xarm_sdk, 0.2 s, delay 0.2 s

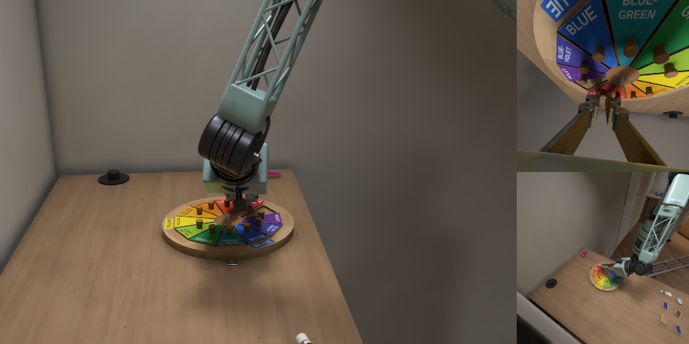R 722 330 54, 44 -65 -61, 83 56 1, 13. Base. Camera -56 1311 577, 56 -75 -35, -80 -60 0
arm.set_servo_cartesian([721.9, 329.5, 54.1, 179.3, 52.3, 123.3])
arm.set_gripper_position(62)
base.move(0.0, 0.0, 0.0)

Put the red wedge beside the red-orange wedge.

arm.set_servo_cartesian([722.5, 328.7, 53.1, 179.3, 52.3, 123.3])
arm.set_gripper_position(112)
